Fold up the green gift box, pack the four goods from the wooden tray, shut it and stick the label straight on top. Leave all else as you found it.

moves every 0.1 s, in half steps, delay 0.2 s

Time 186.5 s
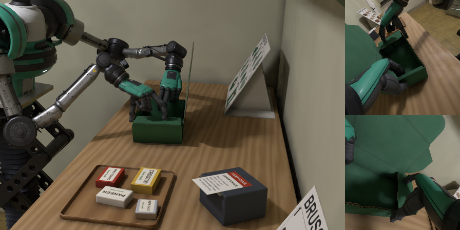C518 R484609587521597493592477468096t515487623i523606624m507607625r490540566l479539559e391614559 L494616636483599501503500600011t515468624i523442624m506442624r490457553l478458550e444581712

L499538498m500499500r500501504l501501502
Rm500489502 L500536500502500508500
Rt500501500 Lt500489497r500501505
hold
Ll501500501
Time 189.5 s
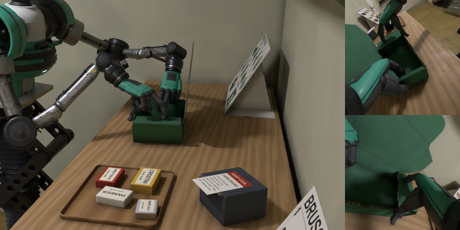C518 R484609587521597493592478469096t515484620i523606624m506606625r490540566l479539559e391614559 L495616635485599502503499600015t516471625i523441624m506441624r491458553l478459553e445581711

Rt500499500
Rt500502501
Rt500505503
Rm500490502
Rt500504502
hold
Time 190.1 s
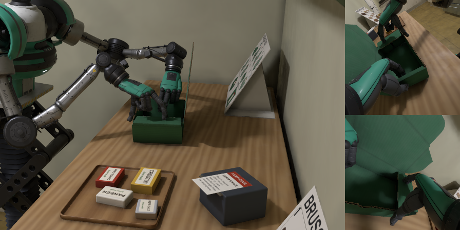C518 R484609587521597493592477468096t515484621i523606624m506605626r490540566l479539559e391614559 L495616635485599502503499600015t516471625i523441624m506441624r491458553l478459553e445581711

Rm500491501
hold
hold
hold
hold
Rm500491501
Rm500492501
hold
hold
Rm500492502
Rt501500500
hold
hold
Rt499500500
Rt499500500
hold
Rm500492502
hold
hold
Rm500493501
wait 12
Rm501494502
hold
hold
hold
Rm500494501
hold
hold
hold
hold
hold
hold
L499534502r499499505
L496536501500496508500t500493498i500498501m500498501r499500505l501501502e495504504
Lt500498499i501494501m500495501r500502510l501502503e495506504
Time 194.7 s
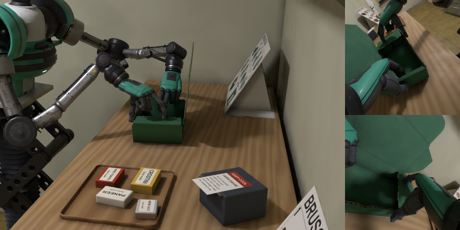C518 R484609587521597493592478468096t515488623i523606624m506606625r490540566l479539559e391614559 L495616635485599502503499600015t516471625i523441624m506441624r491458553l478459553e445581711

Lt500500499i501494501m500494501l500501503
Lr500502511
L498532507t500498499i500497500m500497500r499501512l500500502
L498522509496500509500t500497499r499501513l501500503
L499510511493500510500t500496499m500499500r499501514l501500503
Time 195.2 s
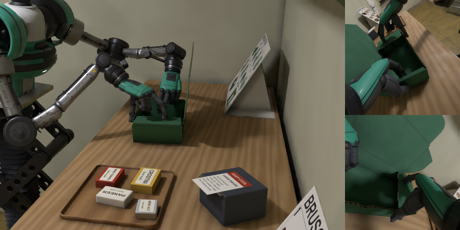C518 R484609587521597493592477468096t515488623i523606624m507606625r490540566l479539559e391614559 L494617634485599502502499600025t515475625i524435625m506435625r490459554l478460556e445581712

L499500511493500510500r500501513l501500503
L501496510494498508500t500496499r500500512
L500500506t500497500r500499511
Lt500500501r500499511
Rt501501500m500496501 Lr500499508l500500499
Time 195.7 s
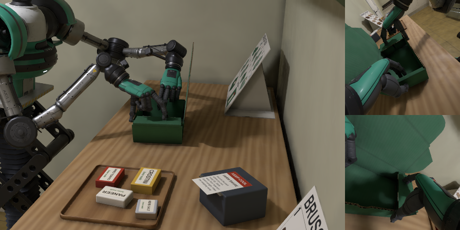C518 R484609587521597493592477468096t515487623i523606624m506605625r490540566l479539559e391614559 L494614636483598497502503600023t515471624i524434625m506434625r490460566l479461560e444581713

Rm500496502 Lt500502500r500499507
Lr499498505
R501506496501498504500t501502501m501496502 L499520498t500495500i500504500m500504500r500499498
R502492491501498502500 L499532498t500495500r500499496
R498470486500498500500t501502501 L500536500i500504500m500504500
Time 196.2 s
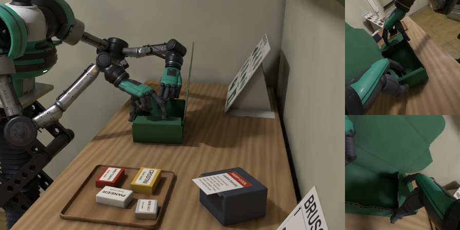C518 R484609587521597493592478468096t514486622i523606624m506606625r490540566l479539559e391614559 L494613636483598496502504600024t515472624i524434625m506434625r490460570l479461559e444581714

R491446482 Lt500498499i500499500m500499500
R491440484498482499500t500502501i500497501m500498499 Lt501492498i499501499m500501499r500501503
R498448484492450494500m500501499 L502526506t502485496i499504499m500504498r500501501l500500498
R505462482487424489500t499504501i501495502m500499499 Lt502478493i499508498m499508497r500500499l501500497
R510468476484412488500t499507502i500494502 Lt502478493i499507498r499499498
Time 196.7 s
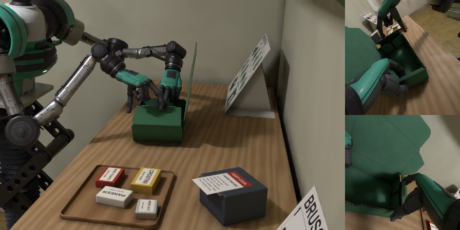C518 R482599584523597493594476477096t516489624i523605624m506602626r490540566l479539559e393613557 L494615635484599496502504600019t515471625i523438625m506437624r490459561l478461559e443581714

R516472475484410488500t500515503i500490502m500494500r500500498l500501498 Lr499499498l501499498
R519474472484410488500t501525503i499485501m500489500r500500497l501500497 L500518500500500506500i500504499m500503499r500500499l501499498
R521476471486412487500t501522502i500488501m500490500l501500497 Lr500500499l500500498
R524478468488412487500t501525499i499487500m500487500r500500497l501501498 Ll500500498
R526480468487412485500t500512498i500493499m500493499r500500497l500500498e534456464 Li499503499m500501500l500500498
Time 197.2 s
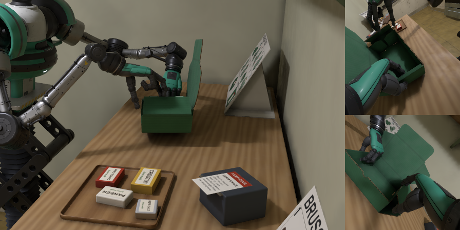C518 R485591578536593502581468550067t515510627i523589627m506594626r490540564l479539557e389606539 L494616636483598497503503600005t516465623i523444623m506444622r490456557l479460555e443581714

R530484467487412485500t500503498i500497499m500497500l500500498e553456481 Lt501487496l500499498
R521488457497420482500t500499497i500500499m500496499r500500497l500500498e548466493 Lt500488496l500499498
R507490436514434475500t499489498i501499499m500494500r499501504l500499505e526484497 Lt500489497m500501500
R494502412535454476500t499490499i501499499m500495500 Lt500490497i500504499l500499499
R491518394549478482500t499486500i501505499m500504500 Lt500491497
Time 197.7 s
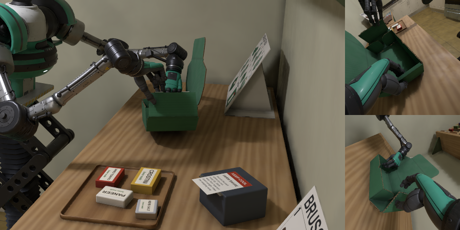C518 R491586570542588523522466591045t516523625i523581626m506584625r491540560l479540554e398595530 L494616636482598497503504600005t516463623i523442624m506444622r490456556l478459552e443581713

R494542396554494491500t500493500i500504500m500503500r500500502 Lt500492497i500503499m500500501
R494566412549500497500t500494500i500505500m500504500 Lt499493498
R496582441539500499500i500502500 Li499502499
R500586469531502500500 Lm500500499
R500582494523502500500 Lt499492498i500503499m500502499
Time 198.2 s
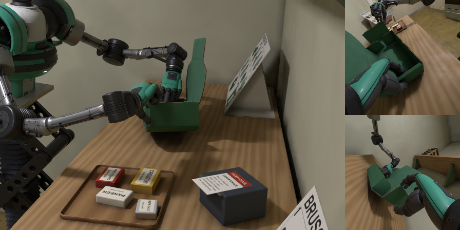C518 R489594548546565560504431572062t515509624i524586625m506585625r490540565l479539560e396598532 L494616635482598497502504600006t516464623i523442624m506443623r490456555l478458551e444582713

R501572510515500502500
R503556532509500502500 Lt500490497i500504499
R505538555 Lt499491497m500501500
R506522575
R508510581 Lt499493498i499503499
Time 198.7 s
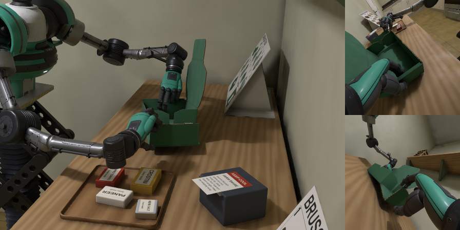C518 R489610550547554570504420559064t515508624i524586625m506586625r490540566l479539560e397602537 L494616635482598497503503600006t516464623i523443624m506444623r490456555l478458551e444582713

R508498581498500501500 Lt499494498m500501500
R507484577496498501500r500500501 Lm500500501
R507472571490498501500 Li500502500
R508468566480500501500 Lt499494498m500499500
R502474560476500503500 Lt499494499i500501500r500500501
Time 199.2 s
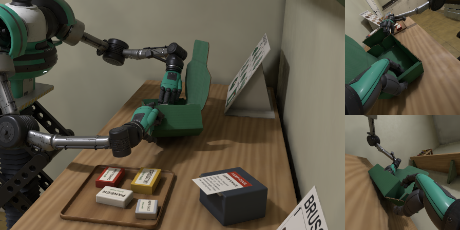C518 R490609568547556569504421561063t515507624i524585625m507586625r490540565l479539560e393608545 L494616635482598497503503600007t516465624i523443624m506444624r490456555l478458551e444582713

R491482550476500503500e485500490 Lt499495499m500499500
R488492539480500503500i500499500e484498488 Lt499496499
R493500527482500503500t503518500i499493500m500493499r500500499l500501499 Li500501500m500499501r500501502
R498506517480500501500t505532498i499487499m500487498r500500497l501500497 Lr500501503l501500501
R501510512476498503500t506542495i499484499m499483497 Lt499495499i500499500m500499500
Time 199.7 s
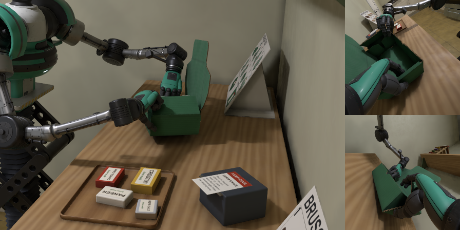C518 R489605580546569556505435576072t512500624i524586625m506587625r490540566l479539560e390609544 L494617636482598497502503600008t516466624i523443624m506443624r490456554l478458551e443582713

R503512512474498503500r500500497l501500497 Lr500501504l501501502
R503512510474500503500t505539493i499490499m499486498r500500497l501500497 Li500498500m500499500
R501512510474500503500r500500497 Lt501487497
R500512508474500503500t505531493l500500498 Lt502485497i500500501m500501500
R500514508472498504500t505530493r500501497l500500498 Lt502483496i500501500r500500499l500499499
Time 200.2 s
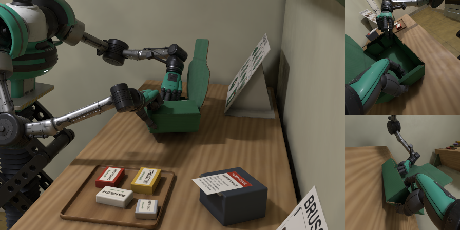C518 R489608581545581538506455589041t512515624i522566624m506574623r490540561l479539555e391606540 L494618637481598497502503600018t514475626i523441624m506441624r490458558l479459553e443582714

R502514508469498502500t505528493l500501498 Lt502481495i500503499m500502499
R502514506468500503500i501499499 Li500502499m500501499r500499498l500499498
R500514506466500503500r499501498l500501499 Lt502483496
R499514502468500503500t501525494l500501499 Lt503481496i500502500m500501500
R500512500470500504500 Lt503480494i499503499m500502499
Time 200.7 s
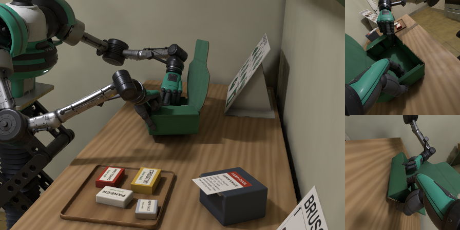C518 R489611581543589515506480598033t516520623i521564623m507571622r490541558l479540552e393603536 L494618637481598497502503600017t514473625i523441624m506442624r490457557l478458552e443582714

R503510497480500510500 Lt503479494i499504499
R507510496491500521500t497521494i502500501r500501499l500501499 Lt503480495i499503499m500501500
R509514493497500528500 Lt503481495
R509518495500502529500t496520494i501499500m498494500
R506522498498502521500 Lt503482495
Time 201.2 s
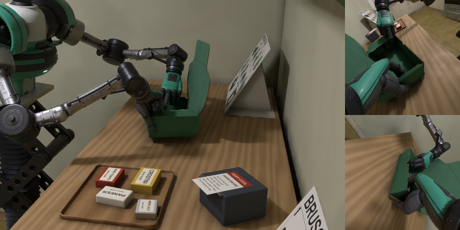C518 R489613580535593503505495600030t517523624i521564623m508571622r490542556l478541551e398599535 L494618636481598498503503600016t514472625i523441625m506442624r490456557l478458551e443582713

R502524499 Li500502499r500501499
R500522500t498522494i501502501 Lt502483496m500501499
R500516500496504507500
hold
Lt503481495
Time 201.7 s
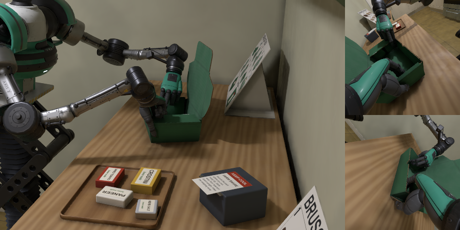C518 R490617579528596504505494600030t515522623i521562623m508572624r490543556l478542551e402598536 L494618636481598499503502600016t515473625i523441624m506443624r490455557l478458551e444582713

hold
L500500500t502485497r500501499
Rt497522494i501500500 L500490500t501495499i500501500r500501500
L500480500496494499500t500501500i500499500m500499500r500500501
L504478507494474487500t500501500i500498500m500498500r500499500
L506484513493456475500t500492499i501497501m500497502r500504509l501503508
Rt496521494 L503494512494464477500t501484497i500501500m500501500r500504508
R499508496 L502498506496484487500t502478494i499506499m500507498r500503504l500501504
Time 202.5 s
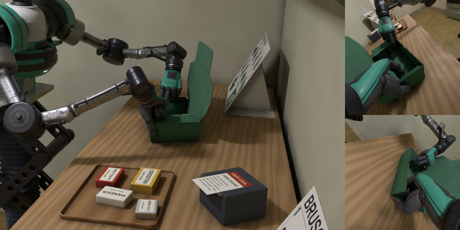C518 R490617580527596504505494600030t516522623i522563623m508572624r490543556l478542551e402598537 L494615636484599496497504600020t515476626i523440624m506442624r490455558l478458551e442581716

Lt503474490i498511496m499513494r500500497l500499498
Lt502481494i499507498m499510496r500500497
R499508496496500507500t495521494i502500499 L501500496t502481493i500506498m499509496r500500497l501499498
Lt502480492i500506497m500509495r500500497l501499498
L503504495502500506500t503477491i499507497m500510495l500499498
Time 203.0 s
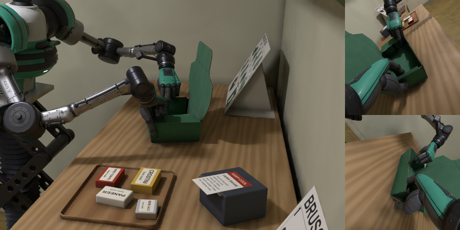C518 R490617580527596504506495600030t516522623i521563623m508572624r490543556l478542551e402598537 L495615638496600492481507598008t515466624i522443624m506442624r490459562l478460556e437582723

Rt494521494i502503501 L505510495504500513500r500499497l500500498
L504516493505500517500m499510495r500499497l500500498
L503522495505500517500l500499498
Li499505498m499508496r500499499
L501522498t503475490i499505498m500507497
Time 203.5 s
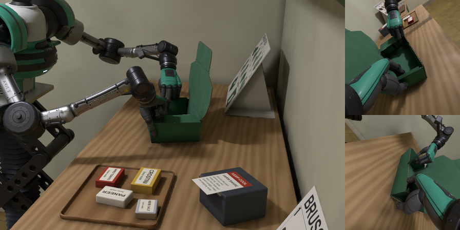C518 R490617580527596503506495600030t515522623i521563623m508572624r490543556l478542551e402598537 L495615638490599494481504598006t515466624i523445623m506444623r490458557l479459553e439582721

hold
Rt493521493
hold
R502506501t496511497i501501500m499497499
R507500504500500506500t501500500i501500500m500499500
R512498505501496504500t500499500i500501500m500501500
R518494505502494501500t500499500i500503500m500502500
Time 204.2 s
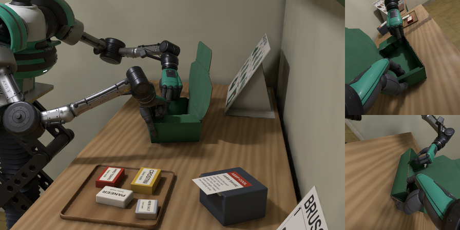C518 R490617580526596503507495600031t515522623i521563623m508572624r490543556l478542551e403598537 L495615638487599496481502598006t514466624i522445623m507445623r490456555l478458551e440582719

R521494507502490499500t499502500m499501500r500500501
R523494508504490499500t499502500i500504501m499501500
R523496508503490497500t499498500i500512502m499506501r500499502l500499501
R525494508503492497500t499494500i501521502m499513501r500497504l500499503
R524494506503492497500t499499500m498509501r500497505
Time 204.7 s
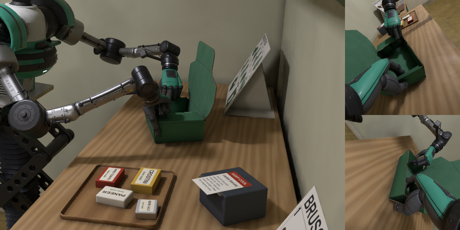C518 R493616581527596508501492600039t516516624i522564623m508575624r490542556l478542551e406597538 L496615637487599495481502598005t515465623i522445623m507445623r490456555l478458551e440582719

R524494504505492496500t500494500i502520500m497512501r500499508l501499506 Lt502479492i499507498
R522494504505492496500t500498500i502512499m498505500l501499504
R520494505505494496500t500492500i501514499m500506500r499501507l500500503
R519494503505496496500i500501500m501502500r499501505l500500502
R518492503509496495500t500491500i499499501m501504500
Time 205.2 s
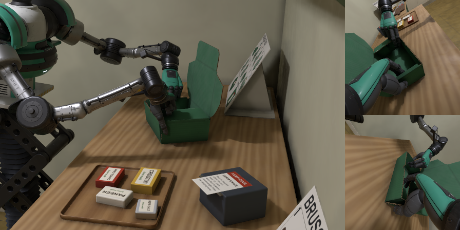C518 R498614583530594514493488599068t515508624i524591625m505590625r490540565l479540557e411595541 L496615637487599495481502598004t515463623i522444624m507445623r490456555l478458551e440582719

R516490504513496496500t500493500i500497501m500503500
R513490503516496498500t500492500i500502501m500504500r500501501l500500501
R510488499522498498500t500493499i500504500m500504500
R509484495531500500500t500495499i500504500r501500499l501499501
R506482492541502499500t500496500i500503500m500503500r501499497
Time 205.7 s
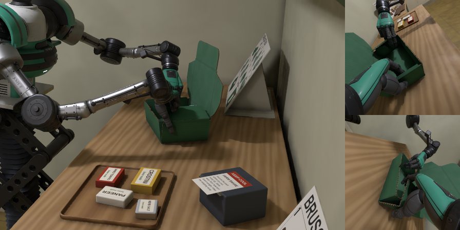C518 R502612584532592524488479597084t515496624i524595625m506595625r489541570l478540559e413593543 L496615637487599495481503598004t515463623i522444624m507445623r490456555l478458551e440582719

R505480486549502499500
R503480481553504498500t500505501i500499500m500499500r500500498
R504484478552504500500t500507501i500498500r500500498 Li499508496
R503490481546504502500t500504501i500496500m500496500
R503492482538502504500t500509502i500497501r500500498l500500499
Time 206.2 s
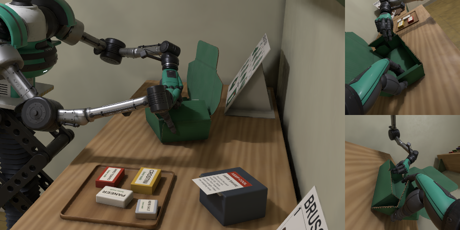C518 R503607583533580551489450586096t515489623i524599625m506599625r490540568l479539560e413596545 L496615637487599495481503598004t515463623i522444624m507445623r490456555l478458551e440582719

R503496489526500503500t501520503i499493501m500492500r500500497l500500498
R503500495513500501500t501531502i499489502m500488500l501500497
Ri499488501r500500497
R503502503t502528500i499487501m500491500r500500497l501501497
Rt504524500i499490500m500496499
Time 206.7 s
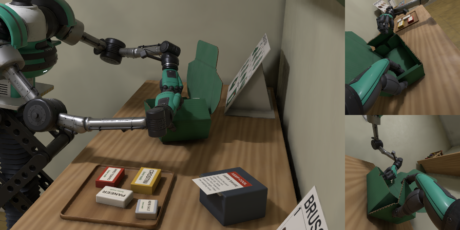C518 R503603579533560573492425565080t514498625i524594626m506591625r490540564l479539558e413596548 L496615637487599495481503598004t516463623i522444623m507445623r490456555l478458551e440582719

Rt504520500i499494500m500499499r500500497l500500498
Rt504515501i499498500m499502500r499500497l500500498
Rt504509501i500502500m499505501l500500498 L498516501
R504504505t504506501i500502500m500505501r500501497l500501498 L498508501t500480492m499506497
R502506506t504503501i500501500r500501499 L498498501
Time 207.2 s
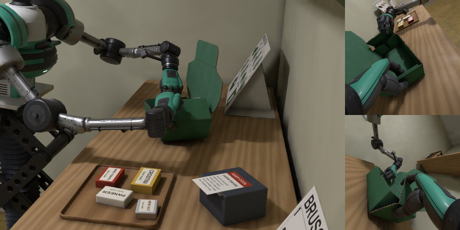C518 R503604579534560573492425565075t513499625i524590626m506588625r490540560l479539554e413596547 L496615637487599495481503598004t516463623i522444623m507445623r490457555l478458551e440582719

R499506504501500502500t504502500i499500500r500502500l500501500 L498496501
R493504504t503505501i499498501m500499500 L498496501499502502500
R484502502501504502500t502510501i499496501m500497500r500501500l500501500 L499498502498504501500
R478502502500506500500r500501499l500501499 L499500502500508500500
R470500504500508500500t502511501i499495500m500497499r500501498 L499500502499510498500
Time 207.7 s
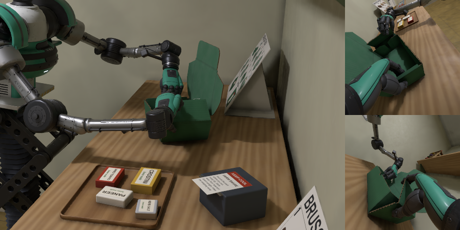C518 R503604580533560573492425565081t515498625i524594626m506593626r490541558l479540553e413597548 L496615638486599495481502598004t515463623i522444623m506445623r490457556l478458551e440582719

R466500505500510500500t502510501m500499499 L499500502499512498500
R460502507501512502500t502509501i500498500m500501500l500500499 L499500504497514497500
R457502508502512501500t502506501i500499500m500503500 L499500502497516497500
R455502508502512499500t502504500i500501500r500500501l500500501 L499500502497516497500
R453504509502512499500t501502500m500503500r500499502l501499502 L500498500499516498500
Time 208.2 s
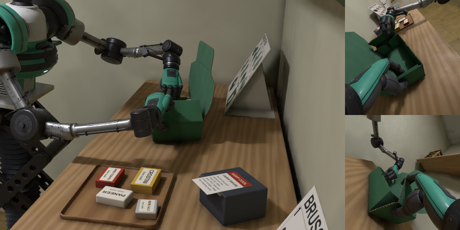C518 R497605580538560570497425566077t515499625i523592626m506589625r490543557l478542552e402605547 L495615639486599496488502599004t515463623i522444623m506444623r490457556l478458551e440581719

R453504509500512500500r500499503l501499503 L500498500499516498500
R455502508501512502500t500502500r500499504l501499503 L500498500497514497500
R459502509502512499500t500502500i501500500m500501500l500499503 L500500500497514497500
R463502510502510499500t500501500r500499503l500499503 L499500498498512499500
R469502509502508499500r500499502 L499500498498510499500
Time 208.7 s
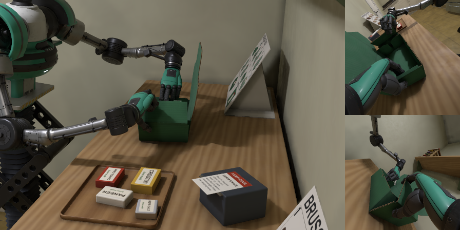C518 R485605581546561565506425566082t515497624i523594625m506593625r490542560l479540554e386612549 L495615639489599496504504600004t515463623i522444623m506444623r490457556l478458551e442581717

R477500506500506500500m500501500r500499502 L499500498498508499500
R483502505500504500500i500501500l500500501 L499500498498506499500
R490500503502504499500t501504501i499500500m500499500r500500501 L499500498500504500500
R496494499510502499500t501508501i500498500m500498500r500500499l501500499 L501504498503502503500
R501488496518500497500t501512502i500495501m500496500r500501498l501501498 L501510498504500507500m499508495
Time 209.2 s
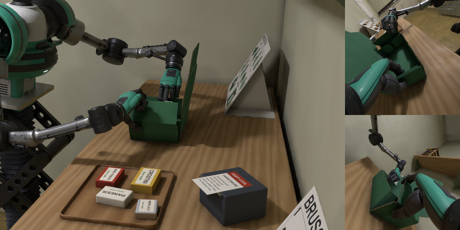C518 R478605582551560562510425565083t515496624i524594625m506594625r490540563l479539557e376615551 L495615639491599496512505599004t515463623i522444623m506444624r490457556l478458551e442581715

R505488495522500496500t501522501i500490501m500491499r500500497 L501516498505498511500
R506490500518500497500t502534500i499485501m500487499r500500497l500500498 L501518496507498510500
R508496506t503537499i499484501m500488499r499500497l500500498 L499520498
R511498509t504541497i499483500m500490499l500500498
R510502512499498498500r500501497l500501498
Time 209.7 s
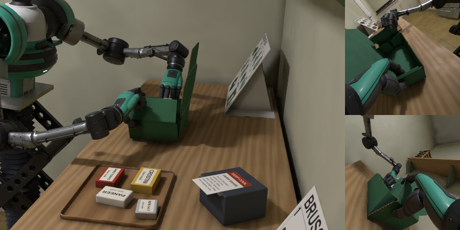C518 R477603582553553567510418556078t514497624i524593626m506587625r491541561l479540556e375616554 L496615639487599498513503599004t514464623i522445623m506444623r490457554l478458551e444581713

R508504514496498499500t505542496i499487500l500501498 Lt504478491i500505499m500506498
R507506517486498502500t505541497m499494499r500501498l500501498
R507506517478498502500
R506504513484498500500 Li499505498
R507502509494498500500t506540497r500501499
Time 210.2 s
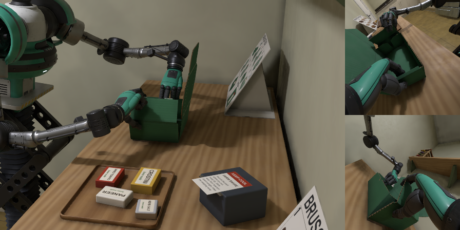C518 R478604583552556564511421560073t513497624i523587625m507582624r490542557l478541552e376616553 L496615638487599500513502599004t514464623i523445624m506445623r490457554l478458551e444580713

hold
hold
hold
R503500497510498497500t503521501i500494501m500497500
R504500491516498498500t499500500i500499500m500499500
R505500488520498497500t500499500i500501500m500501500
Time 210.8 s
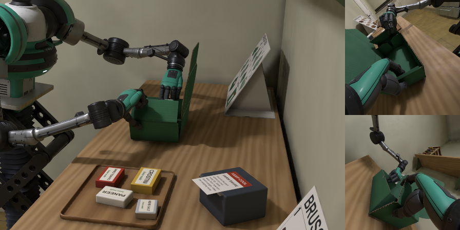C518 R478604584551563559512427567071t513498624i523587625m506582624r490542556l478541551e376615550 L496615638487599500513502599004t514464623i523445624m506445623r490457554l478458551e444580713

R505496495518498497500
R505494496516498498500t500501501i500502500m500502500
R506494500512500497500t500503501m500501500
R506496500510500497500t501498501i500508500m500508501r500499502l500499501
R505496503508500498500t502495499i500513500m500517501r500497503l500499504
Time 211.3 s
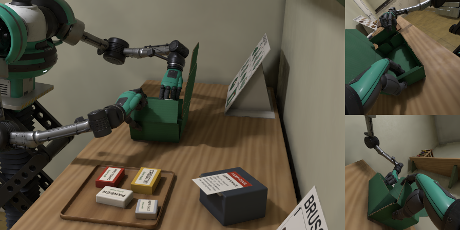C518 R478603582551554567510419558078t513493623i523589625m506583624r490542556l478541551e377616553 L496615638487599500513502599004t514464623i523445624m506445623r490457554l478458551e444580713

R505494505t502495499r500498506l500499503
R507494510t502498500i500502500m500508500l501498504
R508494512t502501500r500500503l501498503
R508496512t501506502m500497500r500500505l501499505
R507500510t500508502i500501500m500499500r500500504l500500503
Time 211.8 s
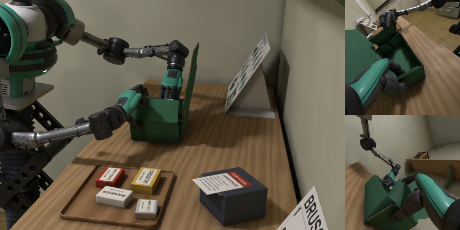C518 R479602583552550569509416554096t514486622i524601626m506599625r490540562l478540555e377616555 L496615638487599500513502599004t515464623i523445624m506445623r490457554l478458551e444580713

R506504507t500514504i500498501m500496501r500501501l500501501
R507506502m500497500r500501498l500501498
R506506498t500510502i500496500
R506506498498500501500i500498500r500500498
R506506498496500501500l500500499
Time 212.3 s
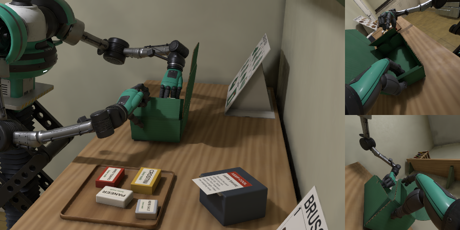C518 R480601585552550569509416554087t516495625i524598626m506596626r490541565l479539558e378616555 L496615638487599500513502599004t515464623i523445624m506445623r490457554l478458551e444580713

R504506499494500502500t499505500i500499500m500499500
R502508499492500502500
R502508501486500502500m500498500
R503508503482500503500t500504500i500499500m500498500
R504506505476500504500i500498500m500498500
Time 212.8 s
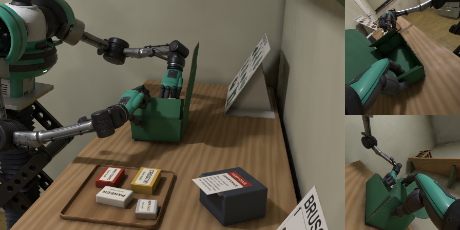C518 R480603584552553567510418557079t515500625i523595626m506594625r490541563l478540557e378616554 L496615638487599500513502599004t515464623i523445624m506445623r490457554l478458551e444580713

R504506505474500505500t500503500m500498500
R505502505482500503500t500503500i500498500m500498500
Rt500503500i500498500m500498500
Rt500503500i500498500m500498500
R502502499t500504500i500498500
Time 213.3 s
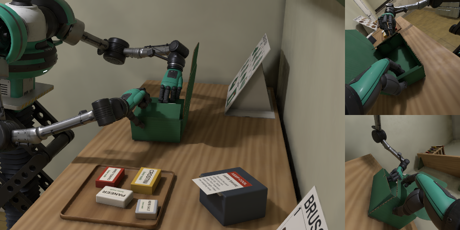C518 R480605585550566556512430571074t515503625i523593626m506591625r490541563l478540557e379614549 L496615638487599500513502599004t515464623i523445624m506445623r490457554l478458551e444580713

Ri500498500m500498500
Rt500504500i500498500
R502500501t500504500i500498500m500498500 Lt502479491m499507496
R503500503i500498500
Rt500504500i500497500m500498500
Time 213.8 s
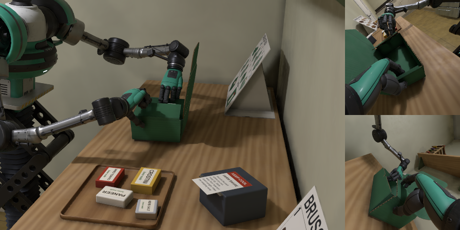C518 R480605585550566556512430571070t515505625i523591626m506588625r490541563l478540557e379614549 L496615638487599500513502599004t515464623i523445624m506445623r490457554l478458551e444580713

Rt500504500
Rt500505500m500498500
Ri500498500
Rt501505500m500498500
R504502501494498502500i500498500
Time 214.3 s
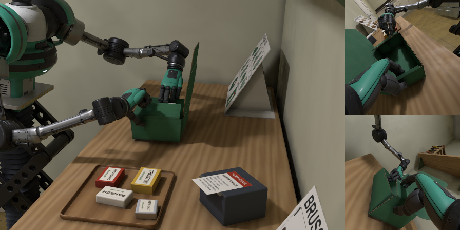C518 R481605585550566556512430571066t515507625i523588626m506586625r490541563l478540557e379614549 L496615638487599500513502599004t514464623i523445624m505445623r490457554l478458551e444580713

R504504501482496503500t501505500i500498500m500498500
R506506500472496506500t500505500i500497500
R507508502471496508500t500505499m500498499
R507510502472496510500t500505499i500496499m500497499
R507512502472496510500t500505499i500496499
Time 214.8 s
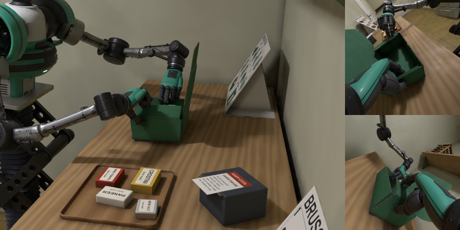C518 R481605585548572550511438578060t515510625i523586626m506584625r490541563l478540557e381612546 L496615638487599500513502599004t514464623i523445624m505445623r490457554l478458551e444580713

R509512502470498510500t500505499i500495499m500496500
R509512502470498512500t500506500i500495500m500496500
R508514500470498512500i500495500m500496500
R506516500470498510500t500505500i500495500m500496500
R506516500468498511500t499505500i500495500m500496500
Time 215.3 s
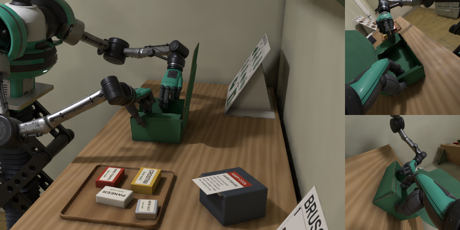C518 R482609585540586531513461591050t516516624i523581625m506579624r490541563l478540557e387608540 L496615638487599500513502599004t514464623i523445624m505445623r490456554l478458551e445580712

R507514502466498512500t500505500i500495500
R508512500468500513500t500505500i500495500m500497500
R507510496472500512500t500505499i500495500m500497500
R508510492480500512500t500504499m500497500
R512510490493500510500
